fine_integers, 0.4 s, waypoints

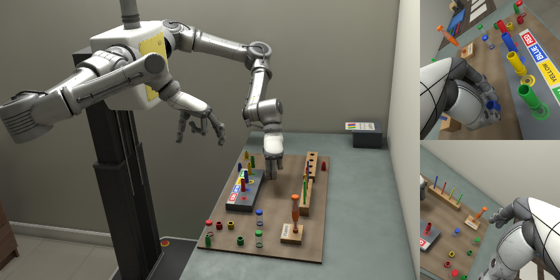R 409 -387 325, 0 0 -100, 100 0 0, 104, tips 9 -10 133, 26 112 135, 7 113 135, -11 43 71. L 558 -107 58, 0 0 -100, -23 97 0, 13, tips 16 -36 135, 25 -65 136, 7 -65 136, -11 -45 63. Camera 770 -1354 793, -29 86 -42, 95 28 -10
40868,-38686,32490,-22176,-22199,5,10370,875,-1006,13303,2584,11216,13495,654,11266,13535,-1115,4340,7126,55788,-10696,5776,-3614,31197,32,1256,1612,-3602,13459,2528,-6490,13557,718,-6465,13558,-1064,-4484,6265

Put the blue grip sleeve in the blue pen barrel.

40828,-38700,32504,-22195,-22208,11,10370,877,-993,13308,2591,11222,13493,654,11266,13535,-1182,4369,7192,52927,-14142,12507,-7670,30489,-41,0,1613,-4617,13168,2528,-5990,13357,618,-5865,13258,-1064,-4563,6107
